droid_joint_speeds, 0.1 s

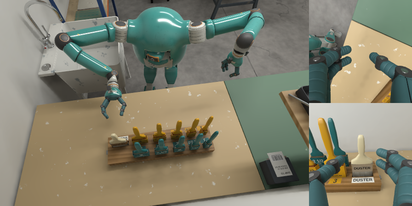R joints 126 82 -119 135 -16 -65 -148, 599 -191 204, 98 20 -6, 21 -98 1, 59, tips 0 -39 146, 12 37 147, -12 38 147. L joints 132 132 -87 133 112 -102 -119, 278 425 178, -1 0 -100, 85 52 -1, 33, tips 0 26 145, 12 -25 147, -12 -25 147. Torso joints 397. Base. Camera 951 87 1010, -47 -8 -88, -8 100 -5

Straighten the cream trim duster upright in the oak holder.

done
